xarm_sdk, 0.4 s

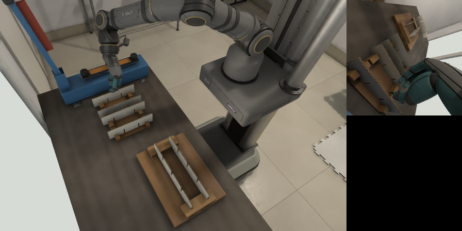R 524 -157 889, 34 -2 -94, 5 100 0, 17, tips 12 25 104, 17 54 105, 3 54 105. Base. Camera 649 436 1503, -33 -49 -80, -86 51 5
arm.set_servo_cartesian([523.9, -157.2, 889.1, -180.0, 19.9, 177.2])
arm.set_gripper_position(178)
arm.move_thumb(12.3, 24.6, 104.4)
arm.move_index(17.2, 54.3, 105.5)
arm.move_middle(3.0, 53.9, 105.0)
base.move(0.0, 0.0, 0.0)

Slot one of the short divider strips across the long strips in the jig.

arm.set_servo_cartesian([526.6, -167.8, 874.7, -180.0, 19.9, 179.7])
arm.set_gripper_position(180)
arm.move_thumb(12.4, 24.2, 104.4)
arm.move_index(17.2, 54.4, 105.4)
arm.move_middle(3.0, 54.0, 104.9)
base.move(0.1, 0.0, 0.0)
